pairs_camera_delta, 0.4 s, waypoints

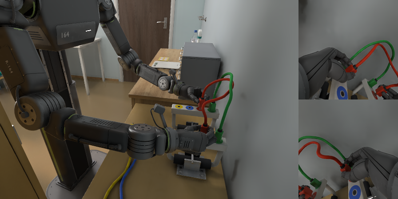R 162 87 502, 58 -17 80, 80 29 -52, 15, tips 13 25 104, 19 52 105, 5 53 105, -8 35 47, -18 35 43. L 200 4 654, 10 54 -83, -99 5 -9, 14, tips 12 -25 104, 19 -52 105, 6 -52 105, -8 -36 47, -18 -35 43. Base. Camera 1246, 0 -87 -49

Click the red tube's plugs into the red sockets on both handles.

R: position x=+0 y=+8 z=+5 rotation rx=+0.0 ry=+0.0 rz=+0.1 grip=-14 thumb thumb_x=+1 thumb_y=+19 thumb_z=-7 index index_x=-1 index_y=-10 index_z=-3 middle middle_x=-1 middle_y=-9 middle_z=-4 ring ring_x=+0 ring_y=+0 ring_z=+0 little little_x=+0 little_y=+0 little_z=+0 | L: position x=-2 y=+9 z=+7 rotation rx=+0.2 ry=-0.1 rz=+0.2 grip=-14 thumb thumb_x=+3 thumb_y=-19 thumb_z=-7 index index_x=-2 index_y=+12 index_z=-5 middle middle_x=-2 middle_y=+9 middle_z=-4 ring ring_x=+0 ring_y=+0 ring_z=+0 little little_x=+0 little_y=+1 little_z=+1 | base forward=+0 left=+0 turn_left=+0.0
